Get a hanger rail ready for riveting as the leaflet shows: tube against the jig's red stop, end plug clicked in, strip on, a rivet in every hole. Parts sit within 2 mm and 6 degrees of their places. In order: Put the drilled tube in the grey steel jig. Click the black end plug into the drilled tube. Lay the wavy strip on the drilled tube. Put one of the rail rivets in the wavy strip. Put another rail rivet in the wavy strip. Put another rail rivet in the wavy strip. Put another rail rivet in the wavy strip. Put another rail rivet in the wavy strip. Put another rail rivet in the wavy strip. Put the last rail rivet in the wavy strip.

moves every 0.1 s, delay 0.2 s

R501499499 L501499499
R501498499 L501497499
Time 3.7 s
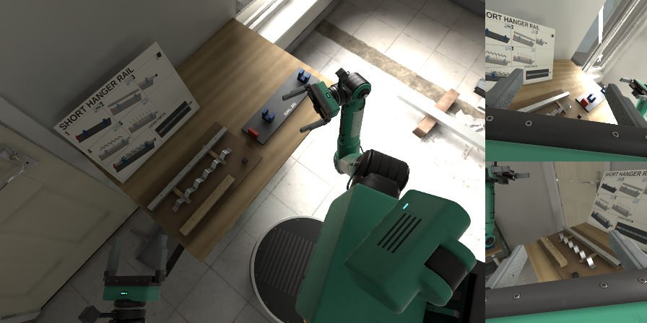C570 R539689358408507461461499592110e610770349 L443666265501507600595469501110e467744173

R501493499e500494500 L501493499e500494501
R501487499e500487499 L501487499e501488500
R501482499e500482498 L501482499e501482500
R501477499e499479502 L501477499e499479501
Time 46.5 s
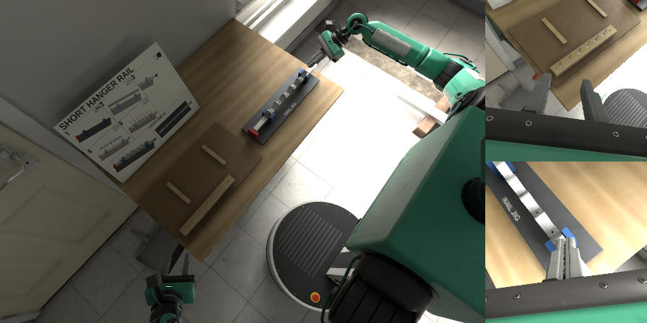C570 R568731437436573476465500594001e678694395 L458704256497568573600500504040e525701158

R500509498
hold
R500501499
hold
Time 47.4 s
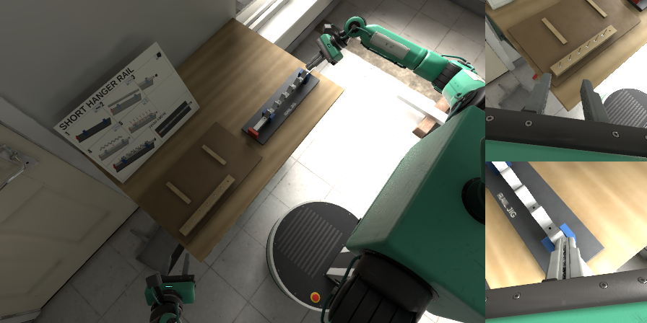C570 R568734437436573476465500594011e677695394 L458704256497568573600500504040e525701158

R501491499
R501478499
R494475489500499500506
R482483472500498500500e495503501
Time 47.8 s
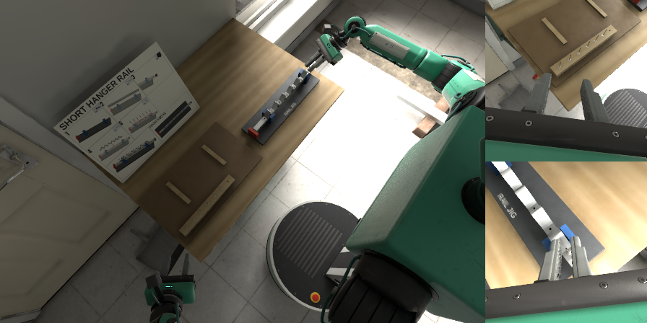C570 R568733437436573476465500594014e677695394 L458704256497568573600500504040e525701158

R473492459500497500500e489511498
R469496454500497500500e486513497
R468498453500497501500e483514497
R469499452500497501500e480516496
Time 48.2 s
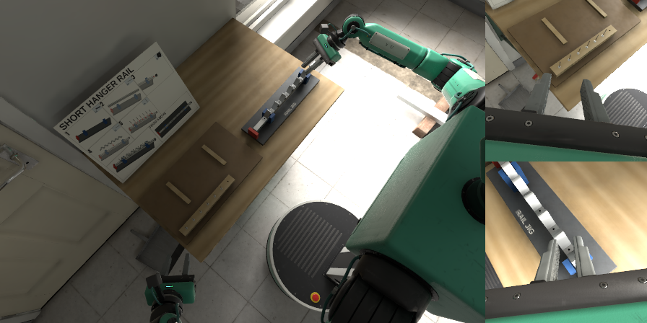C570 R561726427437573475463500593020e676695395 L458704256497568573600500504040e525701158

R470499453500497500500e478517496
R469499453500497500500e474517496
R469498454500497501500e472517495
R469498453500496501500e470518493
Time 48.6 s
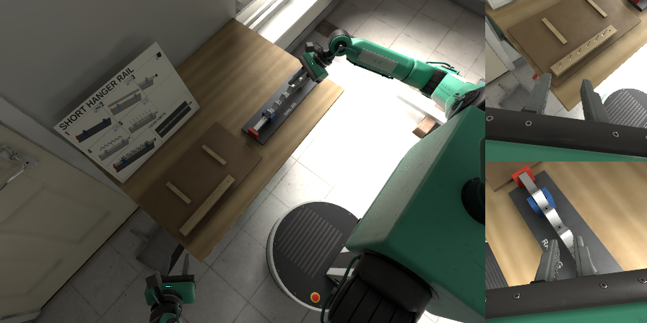C570 R547726407438573472459500591020e668702393 L458704256497568573600500504040e525701158

R469499453500496500500
R469499454500497500500
R470499454500497501500
R470499454499497501500
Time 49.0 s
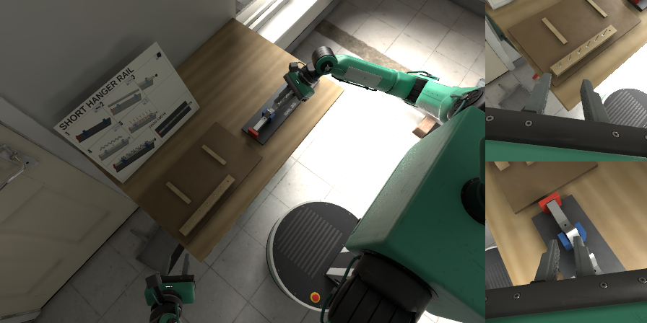C570 R532726386439573469454500589020e655709391 L458704256497568573600500504040e525701158

R469498454499497500500e461516485
R470498454500497500500e460515483
R470499453500497500500e460512482
R469499454500497501500e460510482
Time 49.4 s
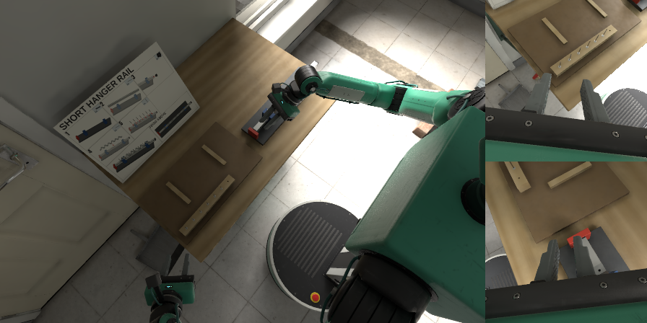C570 R518726366440573466450500587020e639716386 L458704255497568573600500504040e525701158

R469499454500497501500e460508480
R470499454500497500500e461506479
R470499454500497500500e461504478
R470500455500497501500e462504477
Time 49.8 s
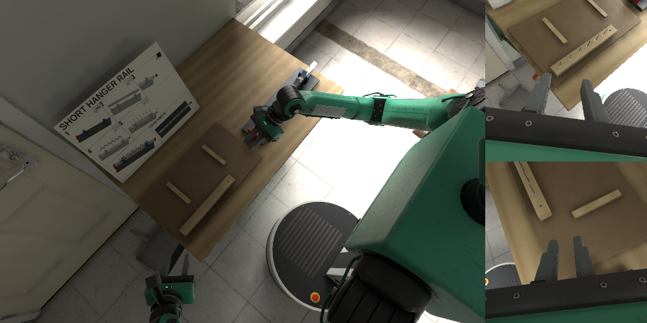C570 R504726346442572463446500584020e622721378 L458704255497568574600500504040e525701158

R471506457500498501500e466503475
R471513459500498500500e470502473
R476516466
R482516475
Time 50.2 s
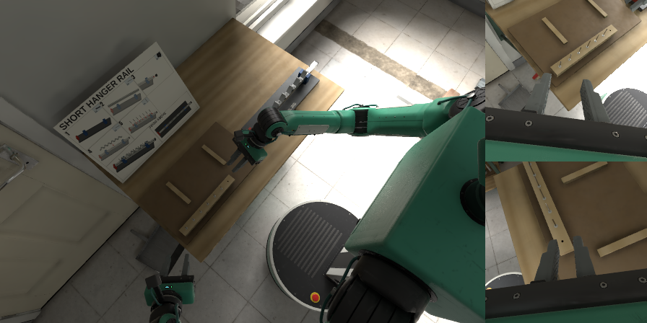C570 R490728326443572461443500582020e606722367 L458704255497568574600500504040e525701158

R490511486
R497505495
hold
hold
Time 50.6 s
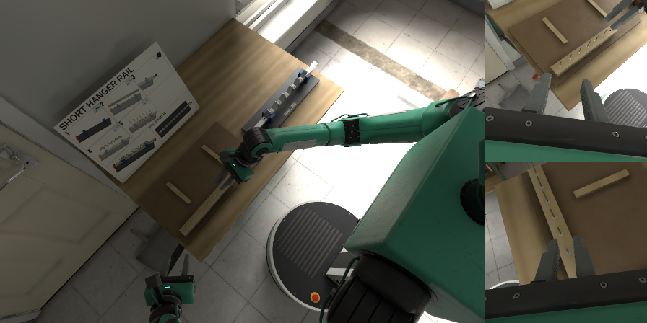C570 R481734315444573460442500581020e598723359 L457704255497568574600500504040e525701158

hold
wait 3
R502499501
hold
hold
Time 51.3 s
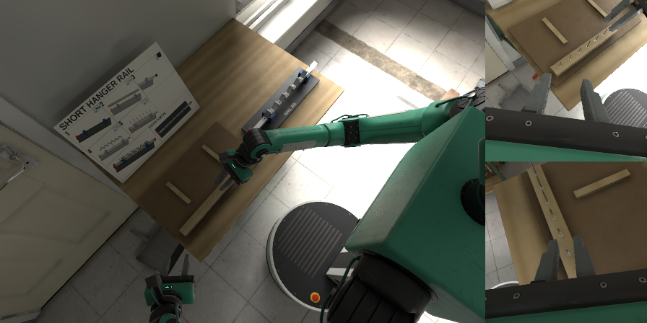C570 R481735314444573460442500581020e598723359 L458704255497568574600500504040e525701158

hold
R501505499500500501500
R500511497
R500513498
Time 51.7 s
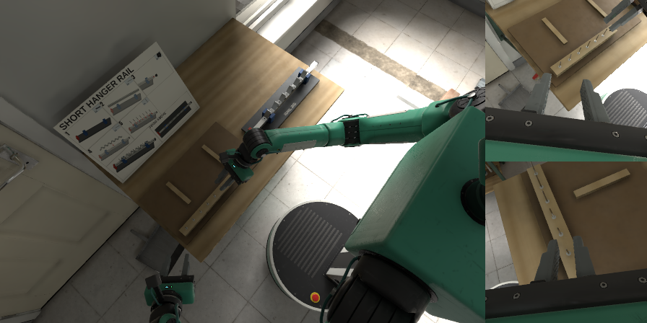C570 R481735315444572460442500581020e598723359 L458704255497568574600500504040e525701158

R500510499
R501506500
hold
hold
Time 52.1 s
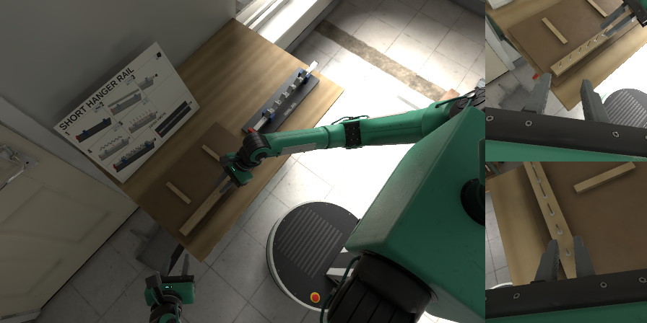C570 R481741314444572460442500581020e599724358 L458704255497568574600500504040e525701158

R502499500500500500480
hold
hold
hold
hold
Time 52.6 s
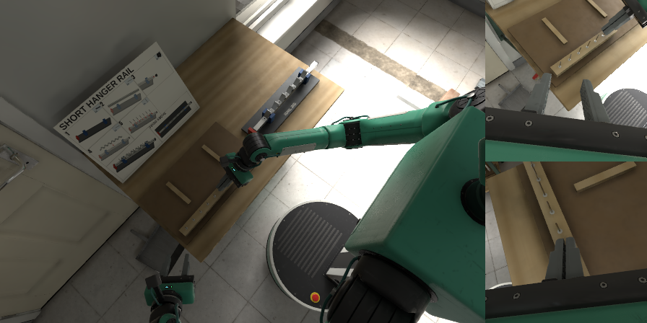C570 R481741314444572460442500581001e600724358 L458704255497568574600500504040e525701158

hold
R501488501
R501476501
R503465502e491495504
R507459507500501500500
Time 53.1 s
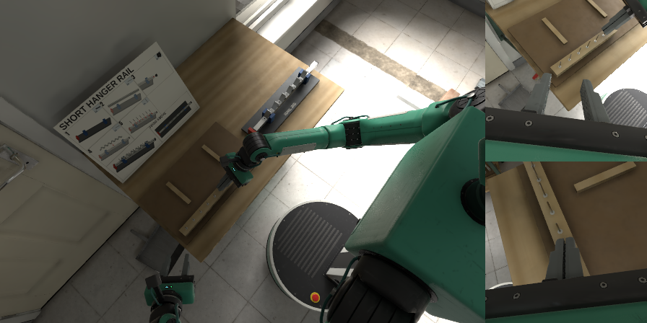C570 R481739314444572460442500581001e599723358 L458704255497568574600500504040e525701158

R517469520500502500500
R527483534500503500500
R534494541499503500500e533502523
R535498544499503500500e538502522
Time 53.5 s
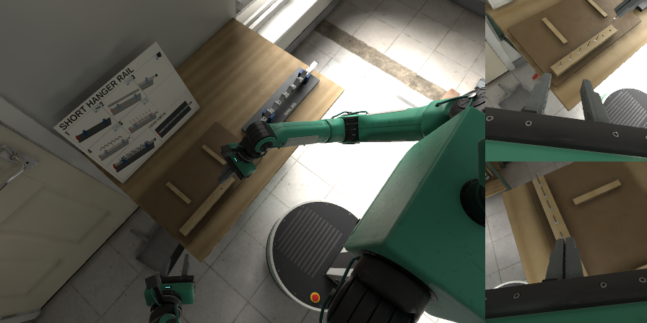C570 R484724318443572461443500582001e598721363 L457704255497568574600500504040e525701158

R534500542500503500500e538500521
R534500542500503500500e539498521
R534501542500503500500e539496520
R534500543500503500500e540493519
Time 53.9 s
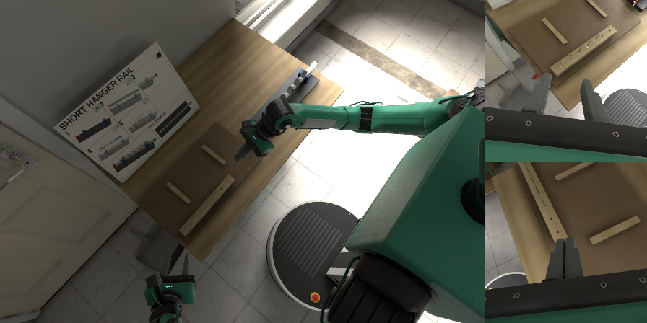C570 R499723336441572464448500585001e614722373 L458704255497568574600500504040e525701158

R535500543500503500500e540491518
R535500543500503500500e541490517
R534501542500503500500e540489515
R534501542500503500500e540486514
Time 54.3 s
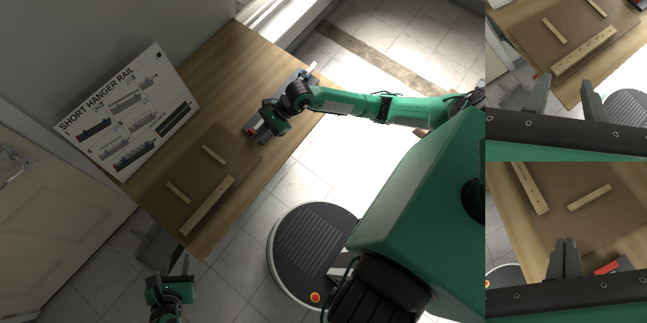C570 R513723355439572466452500588001e632719381 L458704255497568574600500504040e525701158

R534500542500503500500e539485512
R534500542500503500500
R534500543500503500500
R534500542500503499500
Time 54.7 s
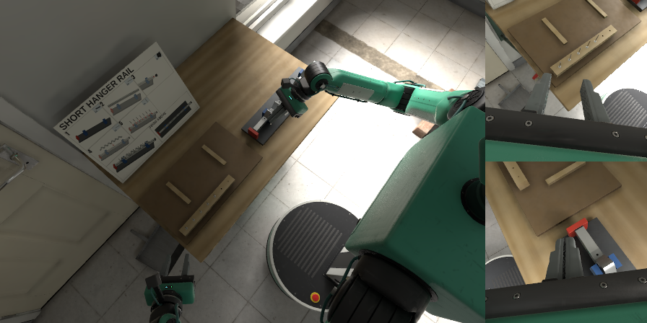C570 R528723374438572469456500590001e650714387 L458704255497568574600500504040e525701158

R534500543500504499500
R534500543500504500500e532482503
R534500542500503500500e530483501
R534501542500503500500e527483501
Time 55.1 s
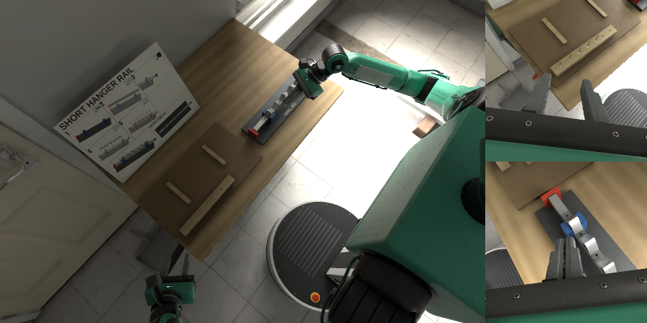C570 R543723392437572472460500592001e667705391 L458704256497568574600500504040e525701158

R531504542500503500500
R527507541
R520508533500501500500
R513508524
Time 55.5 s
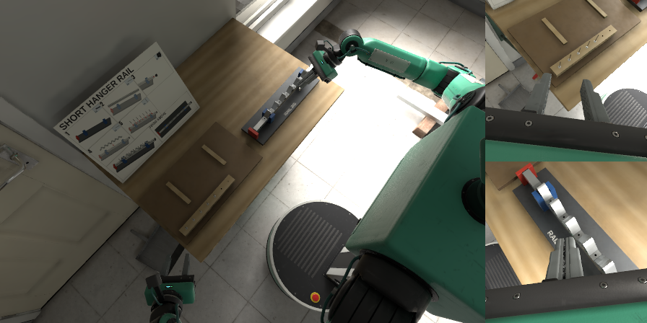C570 R557724411435572475465500594001e679697392 L458704256497568574600500504040e525701158

R506505512
R502501503
hold
R501499499
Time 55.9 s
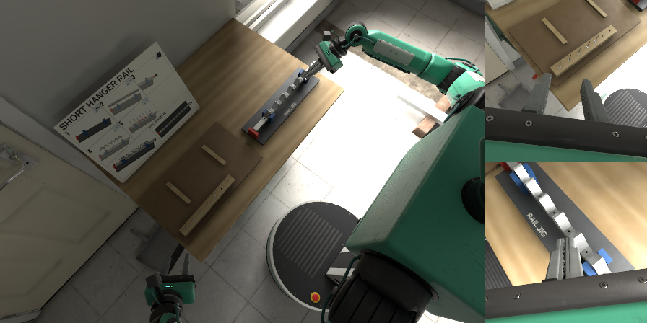C570 R563727422435572475465501594001e681695392 L458704256497568573600500504040e525701158

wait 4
R500499499
R500499498
hold
hold
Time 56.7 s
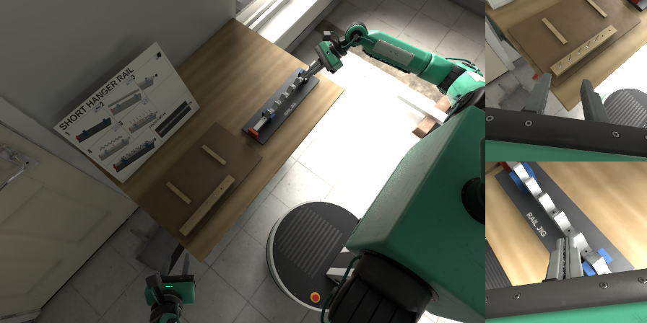C570 R563727422435572476465501594001e681695392 L458704256497568573600500504040e525701158

hold
R497500508
R493500517501500500500
R493501516
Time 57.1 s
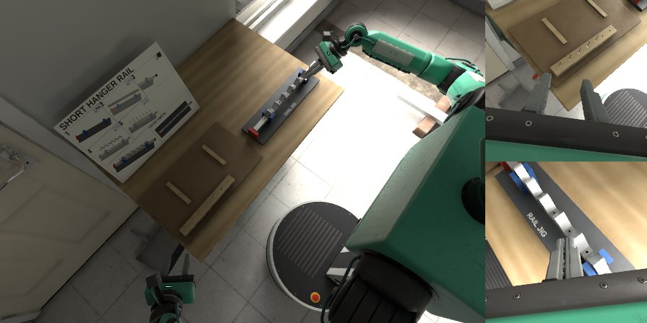C570 R563727422435572476465501594001e681695392 L458704256497568573600500504040e525701158

R496502510
R499504504
R500505500
R501505500
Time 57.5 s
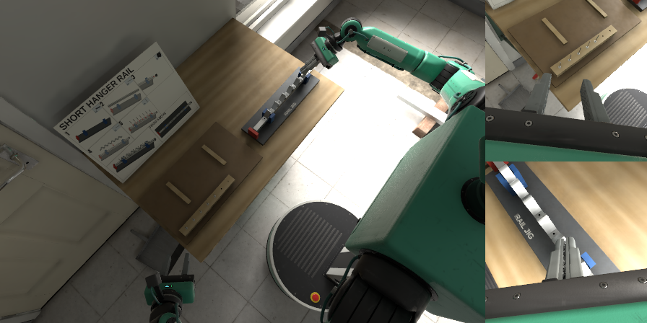C570 R560728428435572476465500594001e676696394 L458704256497568573600500504040e525701158

R501504500
R501504499
R500504499
R500506499
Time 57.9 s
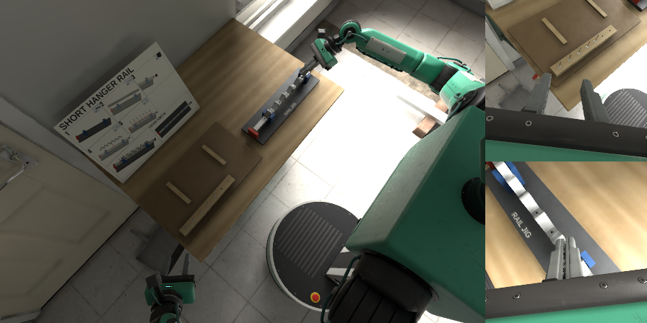C570 R560731428435572476465500594001e676697394 L458704256497568573600500504040e525701158

R500508499
R501507499
hold
hold
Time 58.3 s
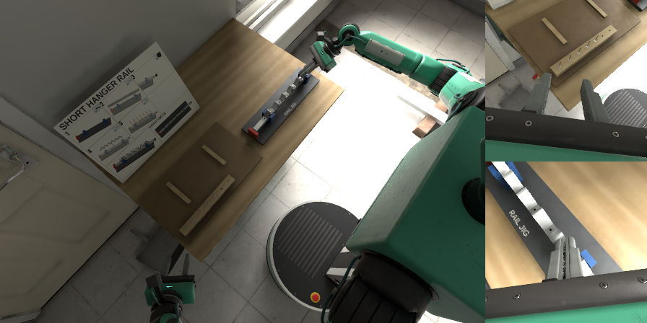C570 R560734428435572476465500594001e675698393 L458704256497568574600500504040e525701158

hold
R500499499500500500513
hold
hold
hold
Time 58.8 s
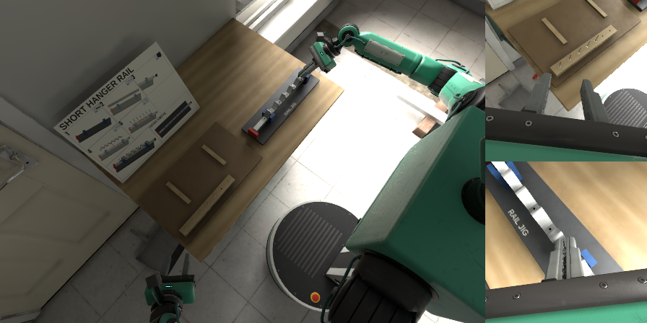C570 R560734428435572476465500594013e675698393 L458704256497568573600500504040e525701158

R501492500
R501480500e500496504
R494476490500499500506e497497504
R482483472500498500500e492503502
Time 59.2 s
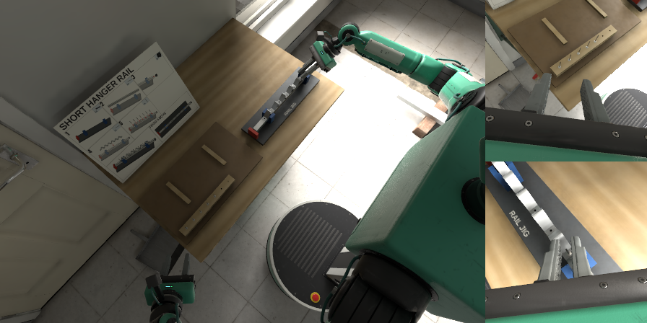C570 R560732428435572476466500594014e675698393 L458704256497568573600500504040e525701158

R474490460500497500500e486509499
R470496454500497500500e482514497
R469498454500497500500e479515497
R470499454500497501500e476516496
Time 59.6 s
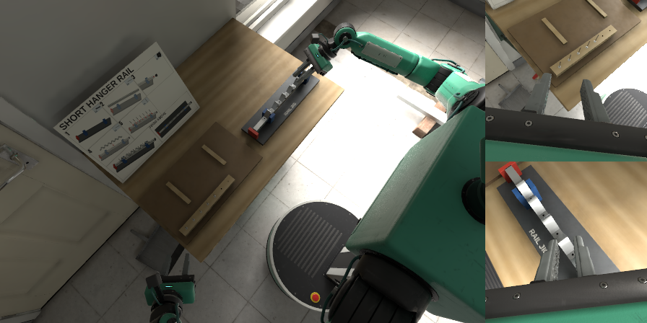C570 R551726416436572474463500593020e672699394 L458704256497568573600500504040e525701158

R470498454500497501500e473517494
R470499454500497500500e471518493
R469499453500496500500
R469499454500497501500
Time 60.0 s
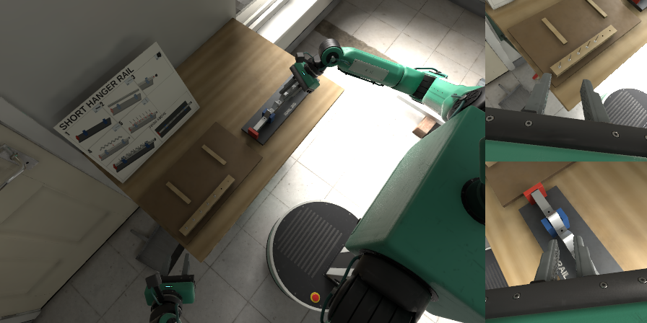C570 R538726396437572472459500591020e662706392 L458704256497568573600500504040e525701158

R470498454500497501500
R471498454500497500500
R471499455500497500500e462515486
R470499455500497501500e462515483
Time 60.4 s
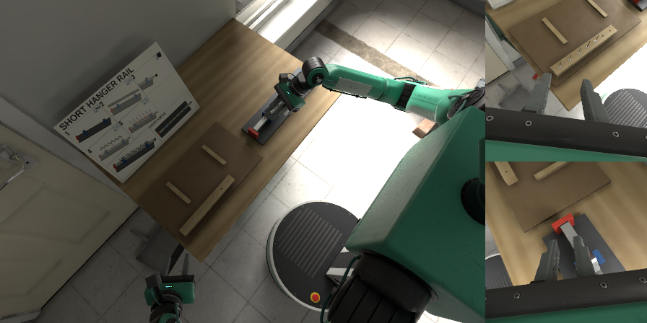C570 R524726376438572468454500589020e648713389 L458704255497568573600500504040e525701158

R470499455499497501500e462512483
R470499454499497500500e461510482
R470498454500497500500e460508481
R470498454500497500500e461507480
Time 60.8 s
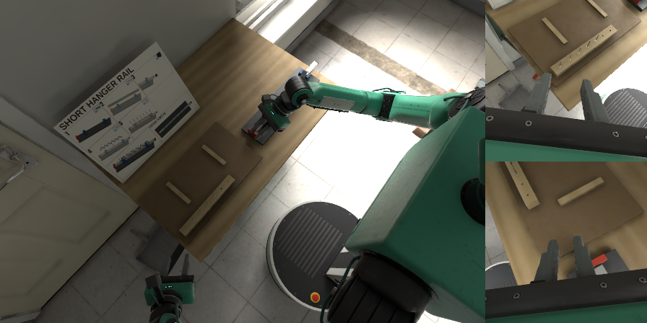C570 R510726356440572465450500587020e632719382 L458704255497568573600500504040e525701158

R470499455500497501500e461505479
R471499455500497501500e463504478
R471499456500497500500e463502476
R470501455500497500500e463500474
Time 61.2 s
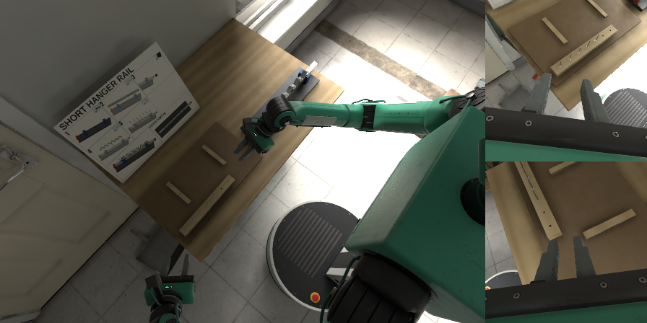C570 R496726336441572463446500584020e615722373 L458704255497568574600500504040e525701158

R471506458500497501500e468499474
R472514460
R476517467
R483516477
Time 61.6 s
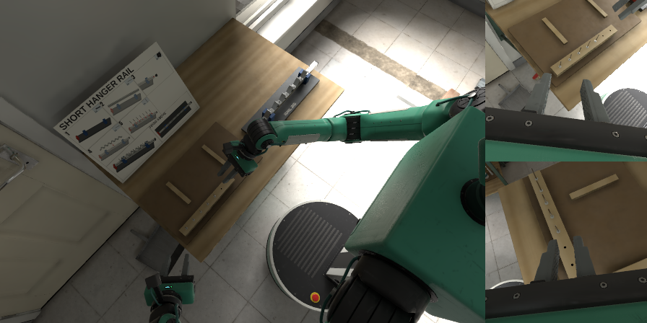C570 R482729317443572460442500582020e599722362 L457704255497568574600500504040e525701158

R490511487
R497505495
hold
hold
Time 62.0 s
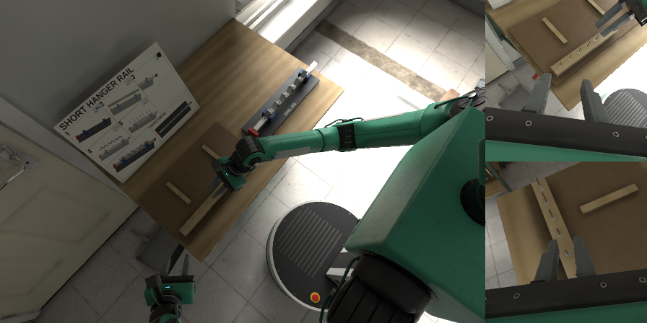C570 R475735308443572460442500582020e593722354 L458704255497568574600500504040e525701158

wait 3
R502499501
R502499502
hold
hold
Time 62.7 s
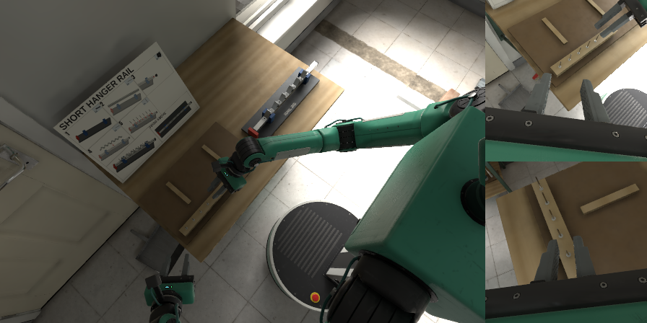C570 R475735308443572460442500582020e593722354 L458704255497568574600500504040e525701158

hold
R501505498
R501511496
R501513497
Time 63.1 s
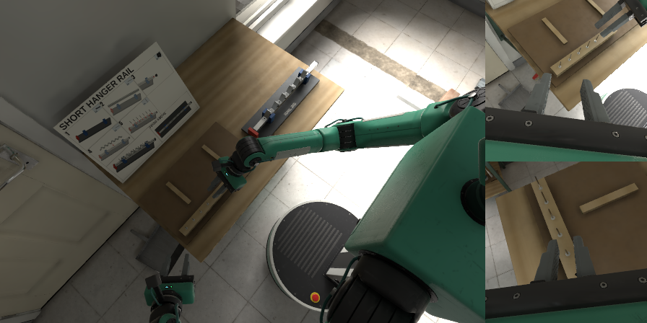C570 R475735308443572460442500582020e593722354 L458704255497568574600500504040e525701158

R501511499
R501506500
R501501500500499500500
R501499500
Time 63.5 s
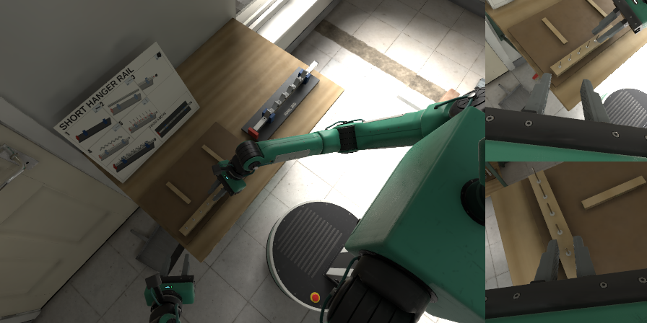C570 R475741307443572460442500582020e594723353 L458704255497568574600500504040e525701158

R502499500500500500480
hold
hold
hold
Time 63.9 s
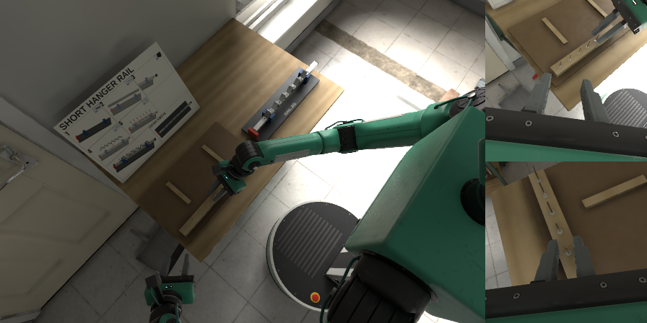C570 R475741307443572460442500581020e594723353 L458704255497568574600500504040e525701158

hold
hold
R501499500
hold
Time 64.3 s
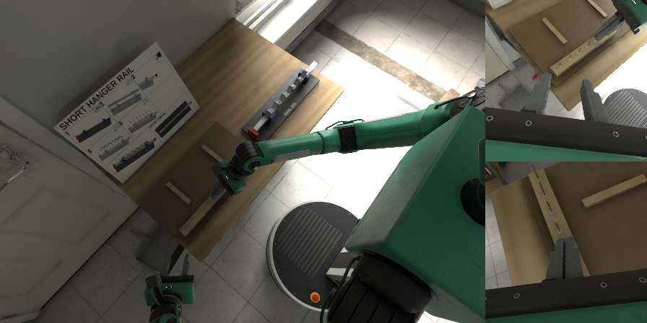C570 R475741307443572460442500581001e594723353 L458704255497568574600500504040e525701158

hold
R501488500
R501476500e493497500
R502465502e490495502
R506461506
R516468519500501500500
